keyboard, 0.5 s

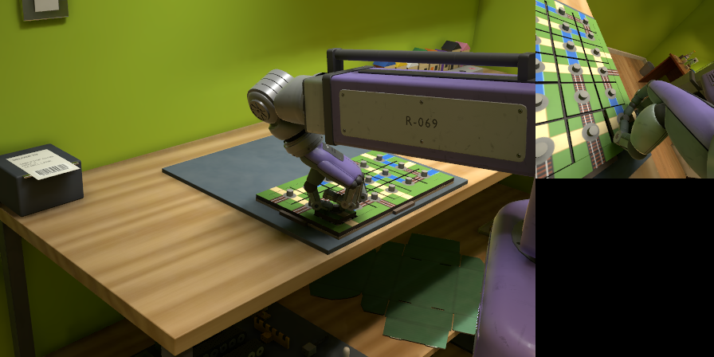R 134 490 991, 0 100 0, 100 0 -7, 0, tips 18 35 104, 19 58 104, 7 34 78, -8 30 71, -17 31 64. Camera 517, 2 40 92, 100 -4 0

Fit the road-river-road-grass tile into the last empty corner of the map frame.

> f9 thumb 0 -1 1 index 0 4 2 ring 0 0 2 little -1 0 0
